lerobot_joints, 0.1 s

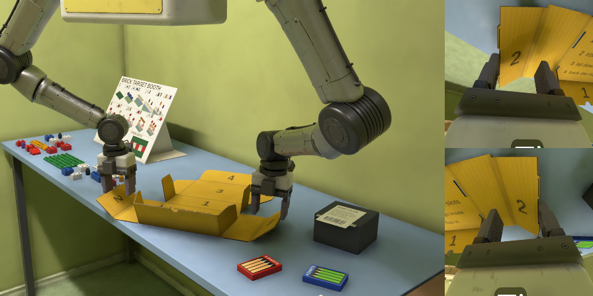R joints 10 33 -64 97 26 -71 44, 273 -155 59, -1 5 -100, 24 -97 -5, 63. L joints -11 49 -54 108 19 -59 71, 163 270 58, 1 -4 -100, 25 -97 4, 62. Torso joints 721. Base. Camera -772 -730 556, 79 55 -27, 57 -82 1
{"right_j1.pos": 9.6, "right_j2.pos": 33.0, "right_j3.pos": -63.9, "right_j4.pos": 97.3, "right_j5.pos": 26.0, "right_j6.pos": -70.6, "right_j7.pos": 44.0, "right_grip.pos": 67, "left_j1.pos": -11.1, "left_j2.pos": 48.8, "left_j3.pos": -54.2, "left_j4.pos": 107.6, "left_j5.pos": 19.3, "left_j6.pos": -58.7, "left_j7.pos": 71.1, "left_grip.pos": 66, "t1.pos": 720.7, "forward.pos": 0.0, "left.pos": 0.0, "turn_left.pos": 0.0}

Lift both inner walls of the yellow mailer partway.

{"right_j1.pos": 9.1, "right_j2.pos": 33.0, "right_j3.pos": -63.3, "right_j4.pos": 99.4, "right_j5.pos": 28.6, "right_j6.pos": -69.3, "right_j7.pos": 43.5, "right_grip.pos": 64, "left_j1.pos": -11.3, "left_j2.pos": 49.1, "left_j3.pos": -53.8, "left_j4.pos": 109.6, "left_j5.pos": 20.9, "left_j6.pos": -56.0, "left_j7.pos": 70.7, "left_grip.pos": 63, "t1.pos": 719.8, "forward.pos": 0.0, "left.pos": -0.1, "turn_left.pos": 0.0}
